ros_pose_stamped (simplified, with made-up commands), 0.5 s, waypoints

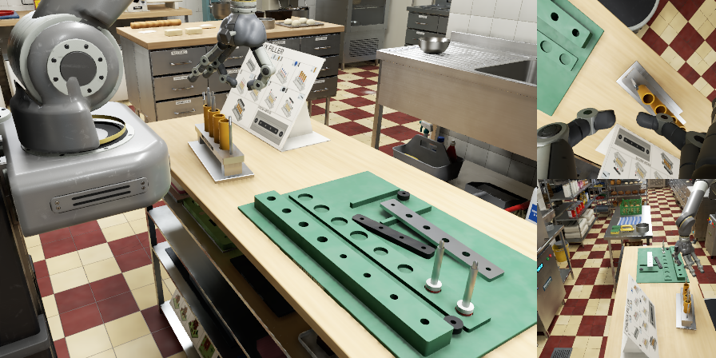R 493 349 1084, -2 4 -100, -56 83 5, 28, tips 0 -27 157, 30 124 157, 0 24 160, -30 122 159. Base. Camera -19 -650 1375, 46 78 -44, 86 -51 0
pose: {position: {x: 0.4934, y: 0.3489, z: 1.0842}, orientation: {x: 0.294, y: -0.956, z: -0.023, w: 0.005}}
gripper: {position: 0.0282}
thumb: {thumb_x: 0.0000, thumb_y: -0.0272, thumb_z: 0.1573}
index: {index_x: 0.0303, index_y: 0.1243, index_z: 0.1570}
middle: {middle_x: 0.0000, middle_y: 0.0242, middle_z: 0.1598}
ring: {ring_x: -0.0303, ring_y: 0.1221, ring_z: 0.1593}
base: {forward: 0.0000, left: 0.0000, turn_left: 0.000}

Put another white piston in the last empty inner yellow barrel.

pose: {position: {x: 0.5119, y: 0.1561, z: 1.0766}, orientation: {x: 0.113, y: -0.993, z: -0.015, w: 0.001}}
gripper: {position: 0.0280}
thumb: {thumb_x: 0.0000, thumb_y: -0.0271, thumb_z: 0.1574}
index: {index_x: 0.0303, index_y: 0.1237, index_z: 0.1575}
middle: {middle_x: 0.0000, middle_y: 0.0243, middle_z: 0.1597}
ring: {ring_x: -0.0303, ring_y: 0.1259, ring_z: 0.1555}
